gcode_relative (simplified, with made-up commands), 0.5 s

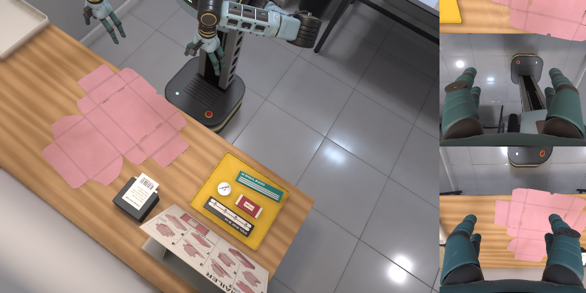R 469 -167 280, 0 0 -100, 0 100 0, 112, tips 19 -66 131, 19 66 131, -19 66 131, -19 -66 131. L 362 195 293, 0 0 -100, 0 -100 0, 112, tips 19 66 131, 19 -66 131, -19 -66 131, -19 66 131. Base. Camera 972 566 1215, -37 -14 -92, -57 82 10

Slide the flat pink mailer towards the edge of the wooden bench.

T1 G91 G1 X39.6 Y-7.2 Z-34.6 A1.6 B-7.5 C-2.6 S77.6
T1 M100 (thumb) 0.0 21.5 0.3
T1 M100 (index) 0.0 -20.4 0.3
T1 M100 (middle) 0.0 -20.4 0.3
T1 M100 (ring) 0.0 20.4 0.3
T2 G91 G1 X72.4 Y-5.8 Z-36.8 A-3.2 B5.7 C36.2 S78.1
T2 M100 (thumb) 0.0 -21.5 0.3
T2 M100 (index) 0.0 20.6 0.4
T2 M100 (middle) 0.0 20.6 0.4
T2 M100 (ring) 0.0 -20.6 0.4
